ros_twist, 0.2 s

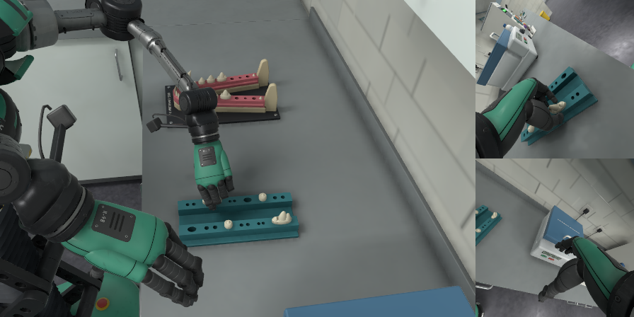R 426 -278 323, 0 0 -100, 100 0 0, 96, tips 15 -12 123, 21 106 124, 4 106 125, -13 107 122, -28 104 102. L 477 72 45, 17 2 -98, -15 99 0, 13, tips 15 -27 124, 16 -67 125, 7 -44 74, -10 -40 66, -21 -39 59. Camera 537 -549 800, -1 70 -71, 100 4 3

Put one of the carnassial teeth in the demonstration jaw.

right_twist: {linear: {x: 0.000, y: 0.000, z: 0.000}, angular: {x: 0.00, y: 0.00, z: 0.00}}
right_gripper: {position: 0.096}
right_thumb: {thumb_x: 0.000, thumb_y: 0.000, thumb_z: 0.000}
right_index: {index_x: 0.000, index_y: 0.000, index_z: 0.000}
right_middle: {middle_x: 0.000, middle_y: 0.000, middle_z: 0.000}
right_ring: {ring_x: 0.000, ring_y: 0.000, ring_z: 0.000}
right_little: {little_x: 0.000, little_y: 0.000, little_z: 0.000}
left_twist: {linear: {x: 0.000, y: 0.000, z: 0.000}, angular: {x: 0.00, y: 0.00, z: 0.00}}
left_gripper: {position: 0.007}
left_thumb: {thumb_x: -0.001, thumb_y: -0.024, thumb_z: 0.000}
left_index: {index_x: -0.001, index_y: 0.012, index_z: 0.000}
left_middle: {middle_x: 0.000, middle_y: 0.000, middle_z: 0.000}
left_ring: {ring_x: 0.000, ring_y: 0.000, ring_z: 0.000}
left_little: {little_x: 0.000, little_y: 0.000, little_z: 0.000}
